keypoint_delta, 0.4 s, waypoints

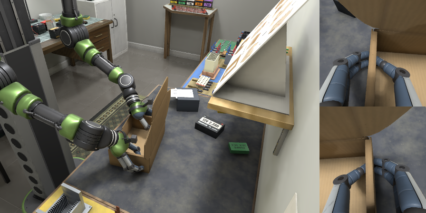R -58 662 578, 60 79 -15, -24 -1 -97, 6, tips 0 -14 144, 12 9 144, -12 9 145. L 2 663 801, 69 71 -17, -26 2 -97, 8, tips 0 10 144, 12 -15 145, -12 -14 146. Base. Camera 691, 1 57 82, 100 -3 0

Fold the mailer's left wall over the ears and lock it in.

R501495499504501521494500478t500486501i500515501m500516501 L496498499503490475513491517t500516501i500488501m500489501 B500500500
